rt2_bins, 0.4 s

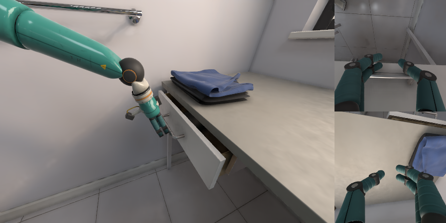R 432 -193 1015, 23 -2 -97, 71 69 15, 24, tips 0 -21 145, 12 20 146, -12 20 146. L 517 132 693, 21 -27 -94, 81 58 1, 34, tips 0 26 146, 12 -25 147, -12 -25 147. Base. Head 14 32. Camera 189 22 981, 83 21 -52, 25 -97 0

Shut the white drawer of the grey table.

0 128 128 128 128 128 128 205 128 128 128 128 128 128 128 128 128 132 122 128 128 128 128 187 128 128 128 128 128 128 128 128 128 128 128 128 128 128
